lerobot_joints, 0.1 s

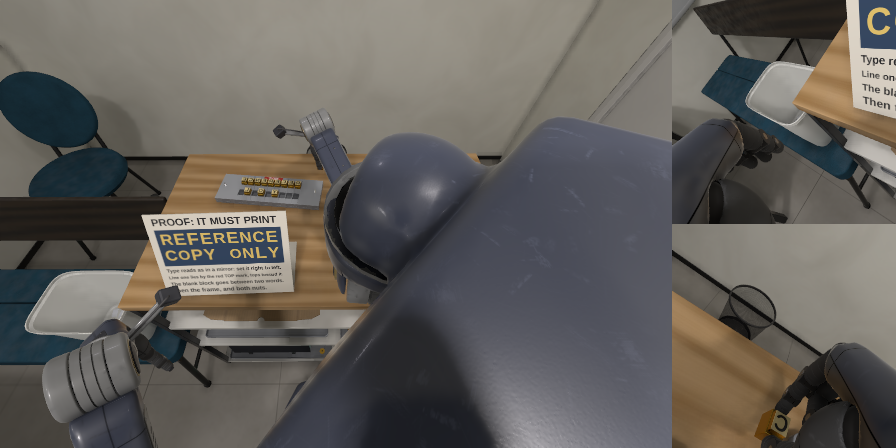R joints 67 37 -30 74 1 -73 29, 424 -634 50, 0 0 -100, 40 -92 0, 8, tips 15 31 125, 16 64 125, 6 44 67, -10 41 60, -22 40 54. L joints -34 17 -6 108 -21 -95 33, 428 3 97, 0 0 -100, -100 0 0, 96, tips 15 12 123, 21 -106 124, 4 -106 125, -13 -107 122, -28 -104 102. Torso joints 587. Base. Head -62 54. Camera 67 -67 639, 27 -52 -81, -88 -47 0
{"right_j1.pos": 67.4, "right_j2.pos": 36.9, "right_j3.pos": -29.7, "right_j4.pos": 73.7, "right_j5.pos": 0.6, "right_j6.pos": -73.4, "right_j7.pos": 28.8, "right_grip.pos": 9, "right_thumb_x.pos": 15.1, "right_thumb_y.pos": 30.8, "right_thumb_z.pos": 124.5, "right_index_x.pos": 15.6, "right_index_y.pos": 64.2, "right_index_z.pos": 125.4, "right_middle_x.pos": 6.5, "right_middle_y.pos": 44.0, "right_middle_z.pos": 67.2, "right_ring_x.pos": -10.0, "right_ring_y.pos": 41.4, "right_ring_z.pos": 59.9, "right_little_x.pos": -21.7, "right_little_y.pos": 40.1, "right_little_z.pos": 54.2, "left_j1.pos": -33.8, "left_j2.pos": 17.0, "left_j3.pos": -6.3, "left_j4.pos": 108.5, "left_j5.pos": -21.2, "left_j6.pos": -95.3, "left_j7.pos": 32.6, "left_grip.pos": 100, "left_thumb_x.pos": 15.0, "left_thumb_y.pos": 12.0, "left_thumb_z.pos": 123.1, "left_index_x.pos": 21.1, "left_index_y.pos": -105.7, "left_index_z.pos": 124.2, "left_middle_x.pos": 4.0, "left_middle_y.pos": -106.2, "left_middle_z.pos": 125.3, "left_ring_x.pos": -12.6, "left_ring_y.pos": -106.9, "left_ring_z.pos": 121.5, "left_little_x.pos": -28.2, "left_little_y.pos": -104.4, "left_little_z.pos": 102.2, "t1.pos": 587.3, "forward.pos": 0.0, "left.pos": 0.0, "turn_left.pos": 0.0, "pan.pos": -62.1, "tilt.pos": 54.0}

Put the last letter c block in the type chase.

{"right_j1.pos": 67.1, "right_j2.pos": 36.8, "right_j3.pos": -28.9, "right_j4.pos": 77.0, "right_j5.pos": 2.0, "right_j6.pos": -77.2, "right_j7.pos": 28.7, "right_grip.pos": 0, "right_thumb_x.pos": 15.2, "right_thumb_y.pos": 34.9, "right_thumb_z.pos": 123.6, "right_index_x.pos": 16.1, "right_index_y.pos": 60.0, "right_index_z.pos": 124.3, "right_middle_x.pos": 6.4, "right_middle_y.pos": 44.0, "right_middle_z.pos": 67.1, "right_ring_x.pos": -10.0, "right_ring_y.pos": 41.5, "right_ring_z.pos": 59.8, "right_little_x.pos": -21.4, "right_little_y.pos": 40.1, "right_little_z.pos": 54.0, "left_j1.pos": -33.8, "left_j2.pos": 17.0, "left_j3.pos": -6.3, "left_j4.pos": 108.5, "left_j5.pos": -21.2, "left_j6.pos": -95.3, "left_j7.pos": 32.6, "left_grip.pos": 100, "left_thumb_x.pos": 15.0, "left_thumb_y.pos": 12.0, "left_thumb_z.pos": 123.1, "left_index_x.pos": 21.1, "left_index_y.pos": -105.7, "left_index_z.pos": 124.2, "left_middle_x.pos": 4.0, "left_middle_y.pos": -106.2, "left_middle_z.pos": 125.3, "left_ring_x.pos": -12.6, "left_ring_y.pos": -106.9, "left_ring_z.pos": 121.5, "left_little_x.pos": -28.2, "left_little_y.pos": -104.4, "left_little_z.pos": 102.2, "t1.pos": 587.3, "forward.pos": 0.2, "left.pos": 0.1, "turn_left.pos": 0.0, "pan.pos": -61.9, "tilt.pos": 54.0}
